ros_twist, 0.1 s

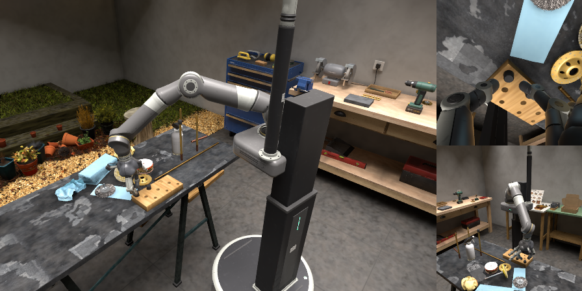R 427 535 84, -6 -13 -99, 78 -62 4, 36, tips 0 -31 176, 30 124 157, 0 29 178, -30 122 159. Base. Camera -718 991 1024, 66 -56 -51, -64 -77 3

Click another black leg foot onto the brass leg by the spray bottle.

twist: {linear: {x: 0.005, y: 0.000, z: -0.041}, angular: {x: 0.00, y: 0.00, z: 0.04}}
gripper: {position: 0.030}
thumb: {thumb_x: 0.000, thumb_y: 0.036, thumb_z: -0.005}
index: {index_x: 0.000, index_y: 0.000, index_z: 0.000}
middle: {middle_x: 0.000, middle_y: -0.046, middle_z: -0.010}
ring: {ring_x: 0.000, ring_y: -0.012, ring_z: 0.011}
cmd_vel: {linear: {x: 0.000, y: 0.000}, angular: {z: 0.00}}
